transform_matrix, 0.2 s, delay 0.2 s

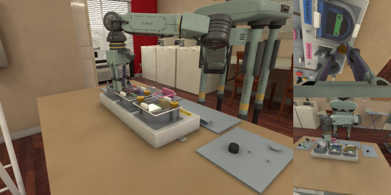R 750 -106 120, 0 0 -100, 98 19 0, 25. Base. Camera 1073 500 309, -56 -75 -34, -79 61 -3
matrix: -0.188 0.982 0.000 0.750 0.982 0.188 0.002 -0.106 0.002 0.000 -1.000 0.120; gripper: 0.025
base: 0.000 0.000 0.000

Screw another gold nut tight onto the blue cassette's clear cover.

matrix: 0.614 0.790 0.001 0.750 0.790 -0.614 0.002 -0.106 0.002 0.000 -1.000 0.120; gripper: 0.017
